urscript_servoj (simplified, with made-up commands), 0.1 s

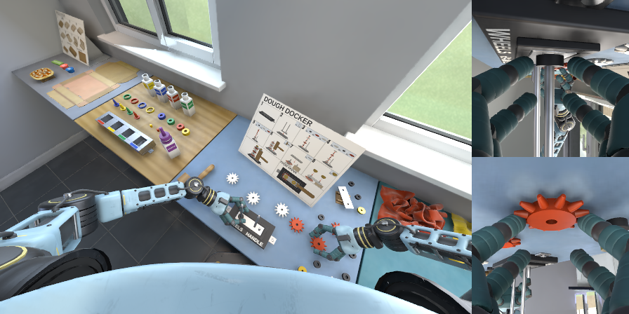R joints 62 84 -126 105 -41 32 -37, 223 -290 26, -5 64 -77, -100 -8 0, 42, tips 18 -28 131, 19 30 131, -19 26 131, -19 -27 131. L joints 33 40 -82 90 -64 41 -6, 300 -8 46, -24 -82 -51, 96 -28 0, 27, tips 18 21 130, 19 -21 130, -19 -20 130, -19 20 130. Torso joints 814. Base. Camera 123 4 703, 56 4 -82, 6 -100 0
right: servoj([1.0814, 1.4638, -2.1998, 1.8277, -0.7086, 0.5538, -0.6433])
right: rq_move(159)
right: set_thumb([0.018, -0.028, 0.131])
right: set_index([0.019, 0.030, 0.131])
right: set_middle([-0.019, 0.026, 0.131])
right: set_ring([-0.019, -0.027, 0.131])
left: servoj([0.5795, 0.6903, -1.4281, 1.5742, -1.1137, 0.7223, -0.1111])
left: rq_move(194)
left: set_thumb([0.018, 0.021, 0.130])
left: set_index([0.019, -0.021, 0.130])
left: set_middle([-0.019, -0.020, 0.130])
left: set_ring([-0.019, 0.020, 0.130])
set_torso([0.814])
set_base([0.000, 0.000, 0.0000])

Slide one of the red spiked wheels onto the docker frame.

right: servoj([1.0772, 1.4596, -2.1991, 1.8210, -0.6986, 0.5541, -0.6534])
right: rq_move(199)
right: set_thumb([0.018, -0.018, 0.128])
right: set_index([0.019, 0.013, 0.127])
right: set_middle([-0.019, 0.012, 0.127])
right: set_ring([-0.019, -0.012, 0.127])
left: servoj([0.5801, 0.6891, -1.4288, 1.5729, -1.1141, 0.7233, -0.1098])
left: rq_move(190)
left: set_thumb([0.019, 0.021, 0.131])
left: set_index([0.019, -0.023, 0.130])
left: set_middle([-0.019, -0.021, 0.130])
left: set_ring([-0.019, 0.022, 0.131])
set_base([0.000, 0.000, -0.0001])
